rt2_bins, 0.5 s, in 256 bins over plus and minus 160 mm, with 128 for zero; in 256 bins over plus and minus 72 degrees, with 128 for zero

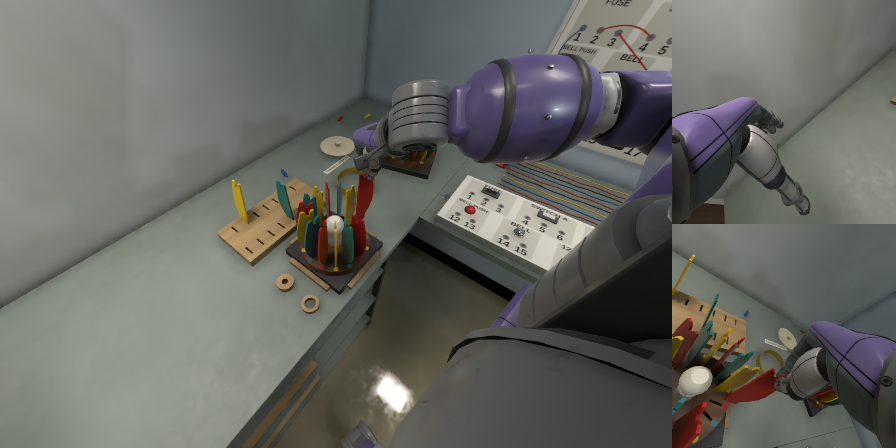R 394 -383 221, 7 -20 -98, 95 -28 12, 0, tips 15 40 124, 17 53 125, 6 45 63, -10 44 55. L 448 271 412, 0 0 -100, -100 0 0, 96, tips 15 12 123, 21 -106 124, 4 -106 125, -13 -107 122. Base. Head -41 49. Camera 113 -51 557, 49 -42 -76, -65 -76 0

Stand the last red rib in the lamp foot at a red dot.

0 129 135 121 128 128 128 255 128 128 128 128 128 128 128 128 128 128 128 128 128 128 128 128 128 128 0 128 128 128 128 128 128 128 128 128 128 128 128 128 128 128 128 128
